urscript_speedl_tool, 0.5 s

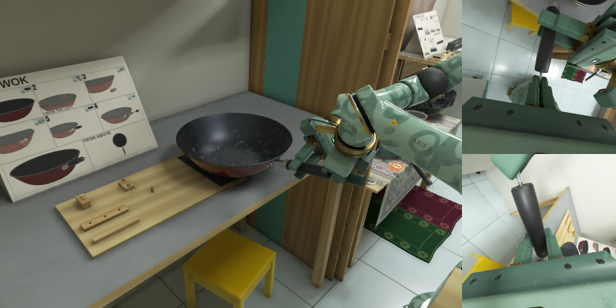R 159 436 684, -68 52 -52, -52 -84 -17, 23. L 231 406 615, 7 88 47, 61 -41 68, 4. Base. Camera 537, 0 50 87, 100 -1 0

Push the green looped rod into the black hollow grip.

speedl(in_tool([0.000, 0.000, 0.000, 0.00, 0.00, 0.00]), a=5) # right
rq_move(255) # right
speedl(in_tool([0.000, 0.000, 0.000, 0.00, 0.00, 0.00]), a=5) # left
rq_move(158) # left
set_base([0.000, 0.000, 0.000])
